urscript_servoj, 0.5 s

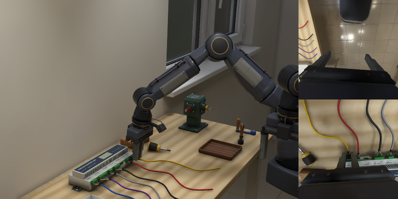R joints 58 33 12 78 -29 52 49, 364 -632 845, 1 -11 -99, 99 11 0, 15. L joints -45 41 -7 75 -11 78 43, 441 -67 1031, 0 0 -100, 0 100 0, 110. Torso joints 476. Camera 1535 299 1555, -76 -57 -31, -61 79 2
servoj([1.0146, 0.5691, 0.2034, 1.3653, -0.5129, 0.9020, 0.8538]) # right
rq_move(221) # right
servoj([-0.7840, 0.7135, -0.1155, 1.3044, -0.1971, 1.3576, 0.7528]) # left
rq_move(0) # left
set_torso([0.476])

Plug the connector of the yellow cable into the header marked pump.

servoj([1.0098, 0.5865, 0.1888, 1.3345, -0.5326, 0.8914, 0.8522]) # right
servoj([-0.7857, 0.7183, -0.1151, 1.2987, -0.1971, 1.3601, 0.7542]) # left
